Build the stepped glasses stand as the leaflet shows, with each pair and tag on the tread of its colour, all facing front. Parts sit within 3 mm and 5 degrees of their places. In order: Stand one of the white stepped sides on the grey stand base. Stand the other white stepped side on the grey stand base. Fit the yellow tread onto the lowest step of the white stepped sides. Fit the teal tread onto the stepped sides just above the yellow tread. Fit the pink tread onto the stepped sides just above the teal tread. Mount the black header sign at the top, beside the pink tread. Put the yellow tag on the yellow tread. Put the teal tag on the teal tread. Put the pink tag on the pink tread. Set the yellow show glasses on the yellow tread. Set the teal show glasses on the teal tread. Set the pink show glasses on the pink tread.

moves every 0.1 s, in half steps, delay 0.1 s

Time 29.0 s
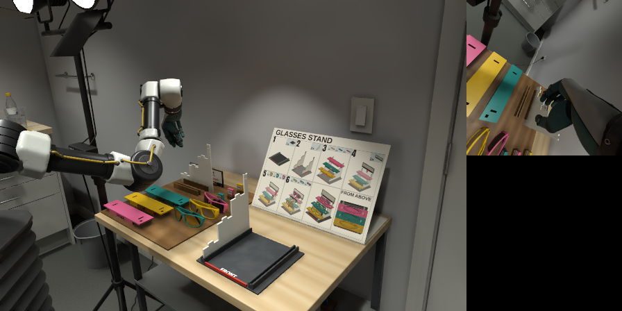C519 R438587565530595503440516579030t514525624i521569625m504569625r487570621l472571609e428582483

B506502527
B503501512
hold
hold
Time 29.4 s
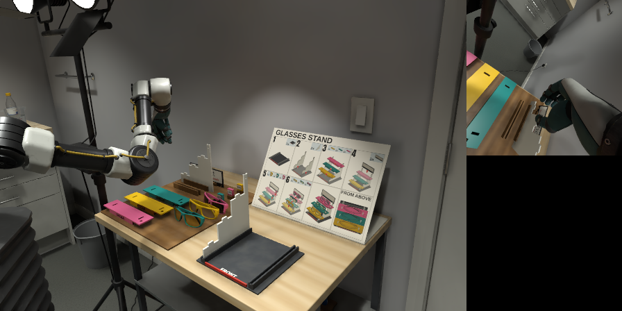C519 R431587572530595505436516576030t514525624i521569625m504569625r487570621l472571609e425582489

hold
hold
hold
hold
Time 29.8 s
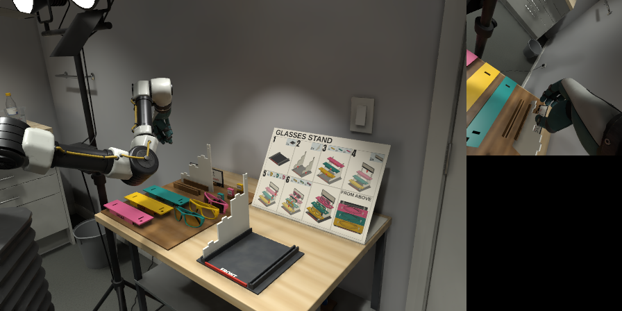C519 R431587572529595505436516576030t514525624i521569625m504569625r487570621l472571609e424582490

hold
hold
hold
hold
R503498503500508500500
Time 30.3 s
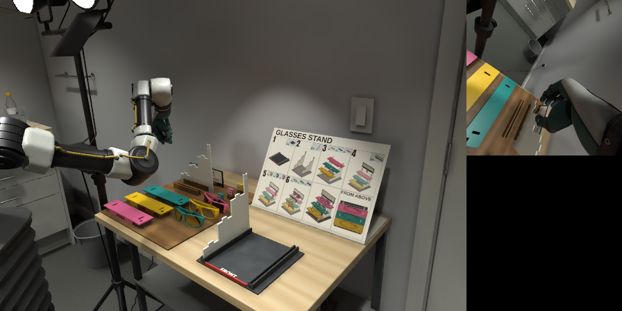C519 R431587572529595505436516576030t514525624i521569625m504569625r487570621l472571609e424582490

R509502507501516502500
R518506513501526502500
R524508519503536501500
R529512521503544501500
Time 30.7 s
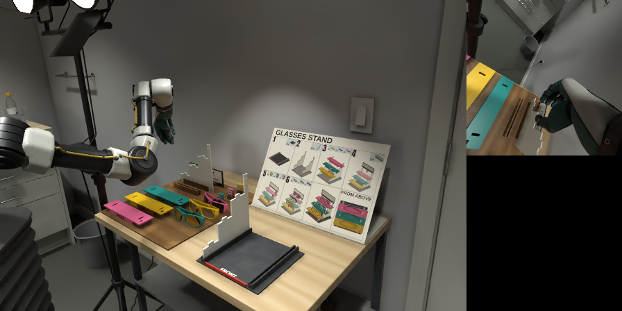C519 R434589574529596501447515583030t514525624i521569625m504569625r487570621l472571609e422583492

R532514522503548503500
R532514522503550501500
R532516522504550499500
R531518520504552499500
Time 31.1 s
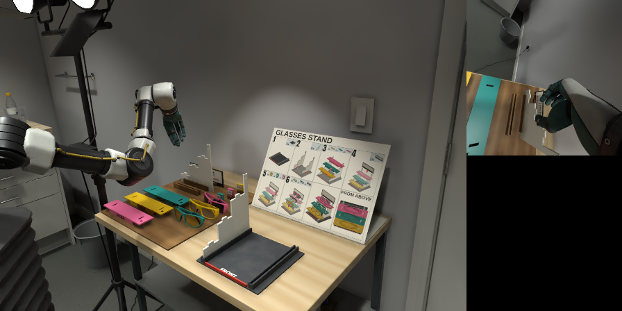C519 R441592579526596493478513597030t514525624i521569625m504569625r487570621l472571609e417585496

R528518517506552498500
R527516516505550496500
R525518514506550493500
R520518514507550491500
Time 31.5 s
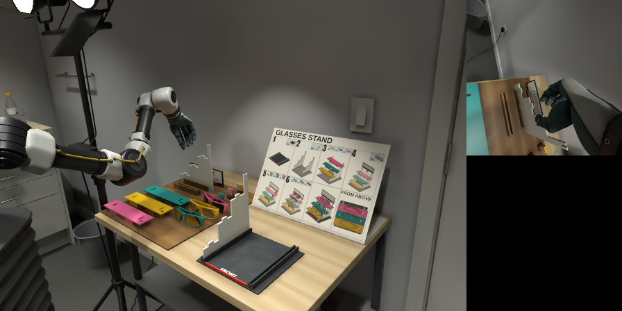C519 R447597583524596487513510599030t514525624i521569625m504569625r487570621l472571609e410587500

R518518513507550489500
R515518512506546487500
R512518510508540486500
R508520505506528487500
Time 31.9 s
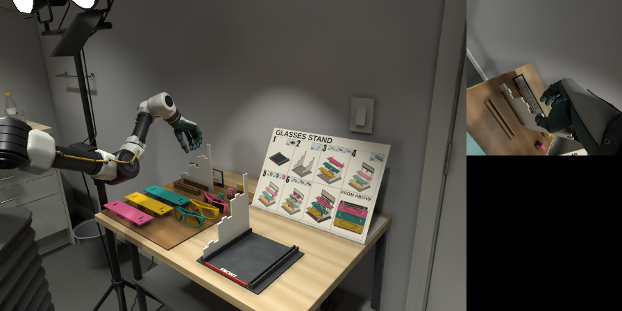C519 R451601585526595483546503589030t514525624i521569625m504569625r487570621l472571609e403588505

R506520500505518490500
R504512499
hold
hold
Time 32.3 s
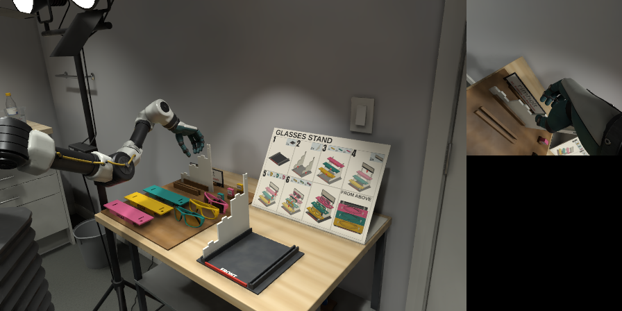C519 R453605586529594482556498583030t514525624i521569625m504569625r487570621l472571609e401590505

R497494497500500500500
hold
R500504496t501504500i500496500m500495500r500495500l500496500
R506520493
R511534489t500505500i500496500m500495500r500495500l500495500
R513540489t500501500i499500500m500499500r500497500
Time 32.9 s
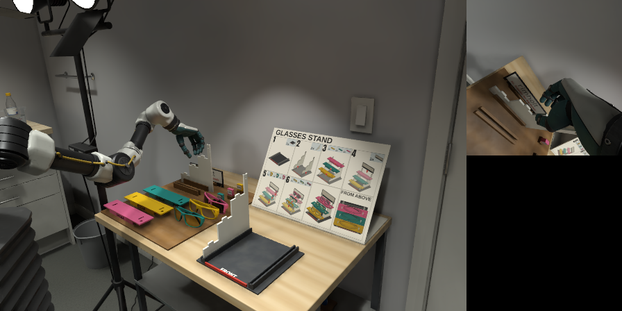C519 R454608586529594482556498583022t515528624i521566625m504565626r487566621l472568609e402591503

R513542489t500506498i500498499m500498499
R511544489t500501500i500499500
R511542489t500504499i500497500m500498499r500496500l500495500
R511538489t500501501m500496501r500495500l500494500
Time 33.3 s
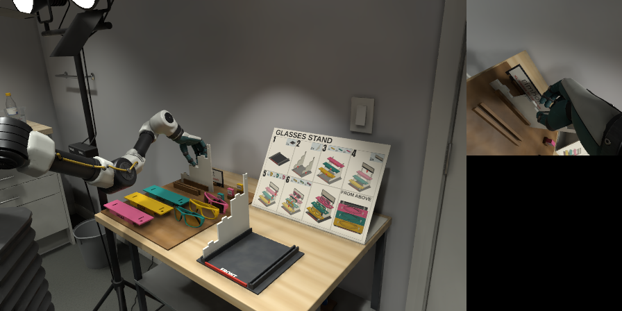C519 R457617584529594482556498583017t515532624i521564625m504563625r487563621l472565609e403595499

R509526490t500502501i500496501r500495500l501494500
Rt500502501m500496501r500495500l501494500
Rt500504500i500495500m500494500r500495500l500494500
Rt500505500i500493499m500494499r500495500l500495500
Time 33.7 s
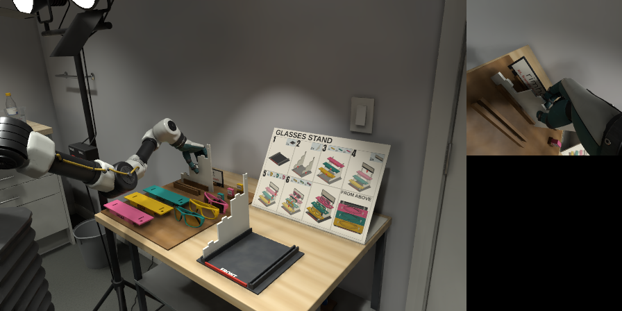C519 R458622583529594482556498583010t515534624i521560626m504558626r487556622l473557610e404596498

Rt500505500i500494499m500494499r500495500
Rt500504500i500495500m500496500
Rt500504498i500499499m500500499r500497500l500498500
Rt501510496i500496498m500499498
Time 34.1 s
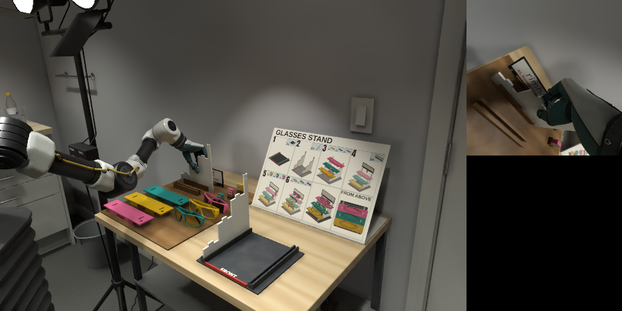C519 R458622583529594482556498583002t515537625i521555626m504553626r487551622l472553610e404596498

Rt501515494i500494497m500497498
Rr501497499
hold
Ri499493497r501496498
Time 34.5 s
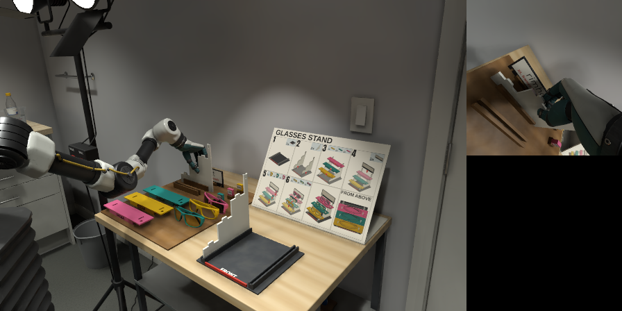C519 R458622583529594482556498583000t515538624i521555625m504553625r487551622l472552610e404596498

hold
R499492498
R499474498
R499452496
R499432498499496503500
R499422498496490506500
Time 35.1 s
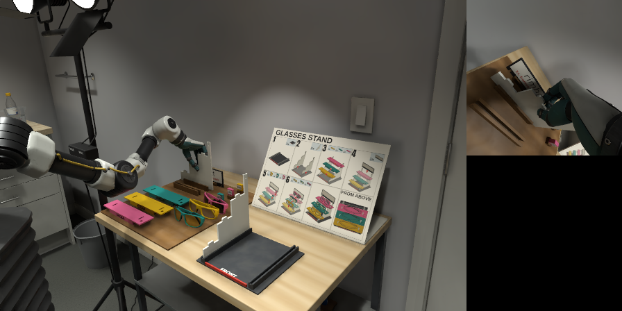C519 R458617583529594482555498583000t515538624i521555625m504553625r487551622l472552610e405593499

R501412497492480507500
R502408495491468510500r500499499
R502402493492458512500
R501396491492450512500
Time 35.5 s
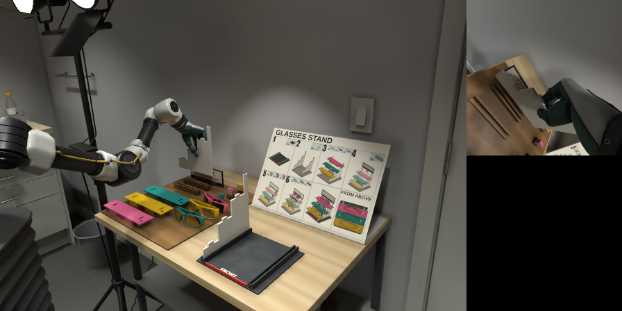C519 R459601583526595482540506591000t516539624i521555625m504553625r487550621l472552610e410584503

R500400487495448510500
R496404484496448508500
R496406482500448504500
R497410480503448503500
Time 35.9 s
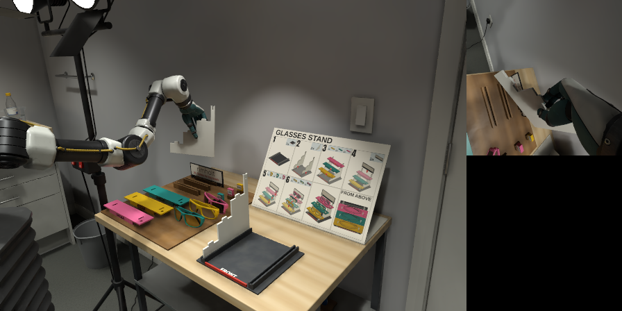C519 R459581581526596488505511599000t516539624i521555625m504553625r487550621l472552610e415572505

R497420480504452500500
R497434480506460500500
R496450484506470500500
R498464488504480499500
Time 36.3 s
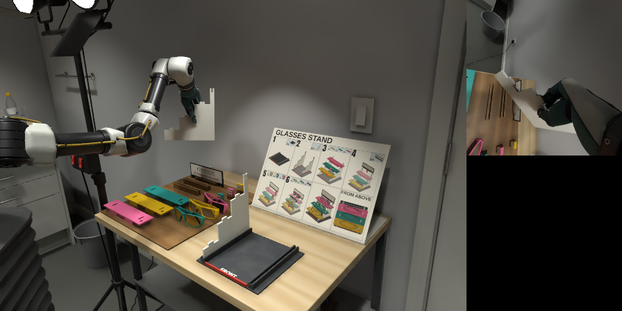C519 R459567578527596500473508596000t516539624i521555625m504553625r487550621l472552610e419564504

R497478493502490499500
hold
hold
R499496496500500500500
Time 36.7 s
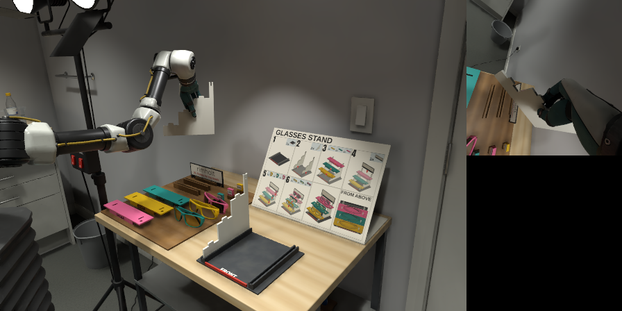C519 R459564578528596503467507594000t516539624i521555625m504553625r487550621l472552610e419563504

hold
hold
B498499499
B494497495
Rt499512496 B487493489
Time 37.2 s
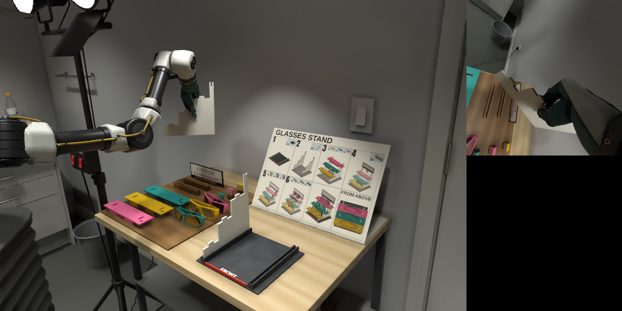C519 R460564576528596502468507594000t516539624i521555625m504553625r487550621l472552610e420562502

B480489483
B473486478
B468484474
B463482470
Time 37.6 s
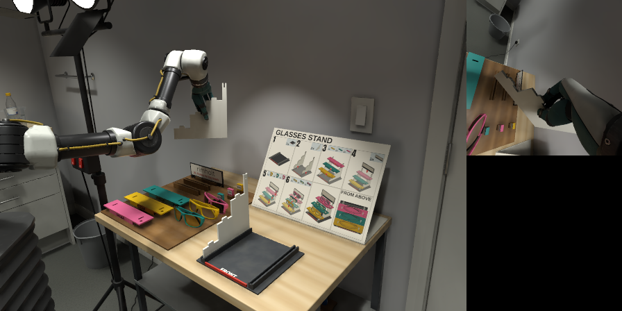C519 R477564556528596501474507596000t515539624i521555625m504553625r487550621l472552610e432562485

B460480466
B457479464
B456478464
B455478463
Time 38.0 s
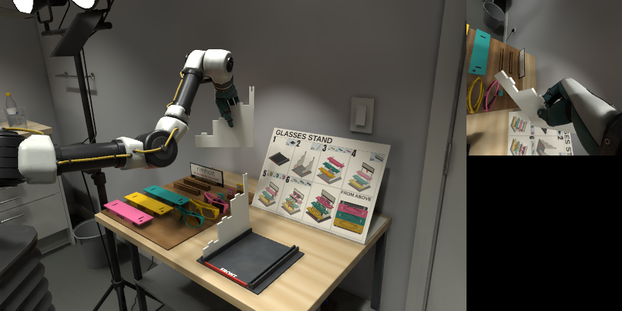C519 R500564522527596498484507598000t515539624i521555625m504553625r487550621l472552610e448562455

B457479464
B459480466
B462481468
R494496502 B466483471
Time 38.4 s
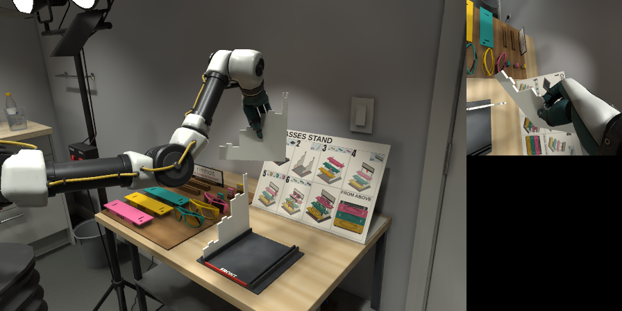C519 R520564485527596495495507600000t515539624i521555625m504553625r487550621l472552610e461562425

B472485476
B478488481
B483491486
B490495492
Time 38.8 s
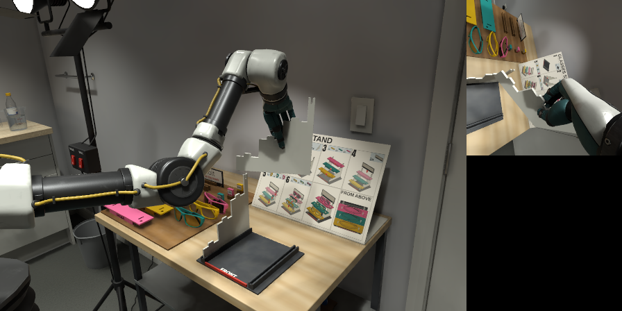C519 R529564462527596493501507600000t515539624i521555625m504553625r487550621l472552610e467563407

hold
hold
hold
hold
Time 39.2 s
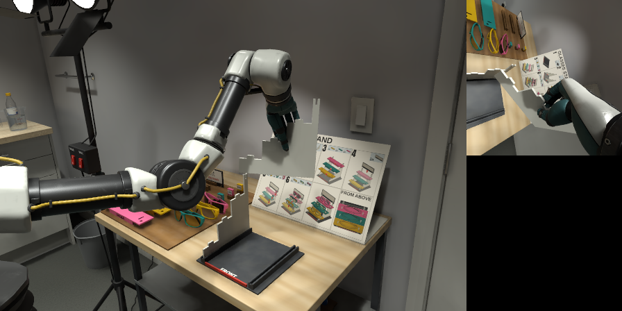C519 R530564462527596493501507600000t515539624i521555625m504553625r487550621l472552610e467563405

hold
hold
hold
hold
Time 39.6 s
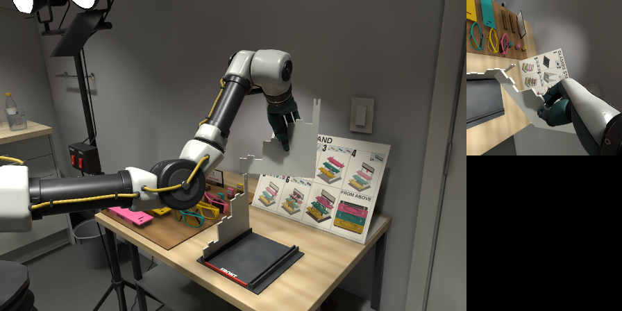C519 R530564461527596493501507600000t515539624i521555625m504553625r487550621l472552610e468562405

hold
hold
hold
R496506495499494498500
R496520493497486500500
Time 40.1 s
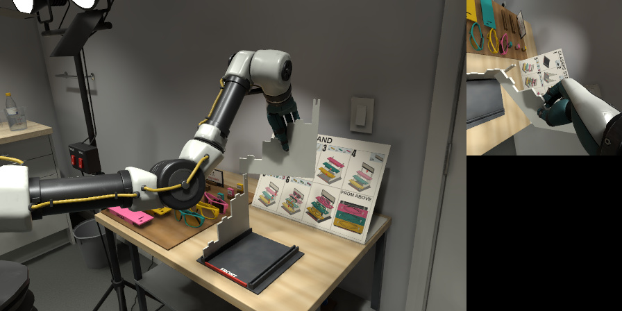C519 R530564461527596493501507600000t515539624i521555625m504553625r487550621l472552610e468563405

R497536490494476500500
R497548487494466500500i499492497r500499500
R496562483496458498500
R493568477497452500500
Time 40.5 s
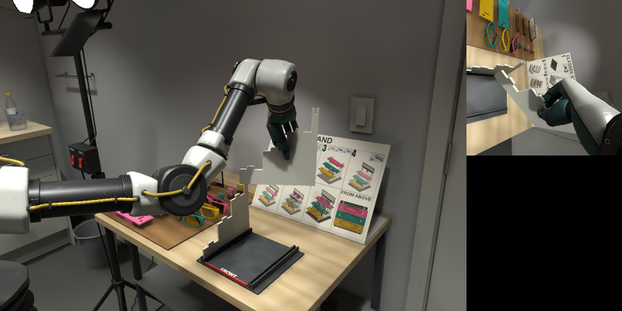C519 R530573460528596495482511598000t515539624i521555625m504553625r487550621l472552610e470566399

R491572474497448500500
R488570474500448500500
R485570470504448499500
R484568469507448499500
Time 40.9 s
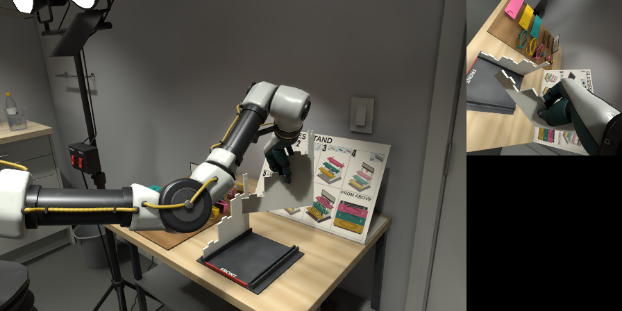C519 R529588455529596504449512585000t515539624i520555625m504553625r487550622l472552610e472570389

R483568467510450502500
R481568469513452502500
R483564470514458501500
R484560475514466501500
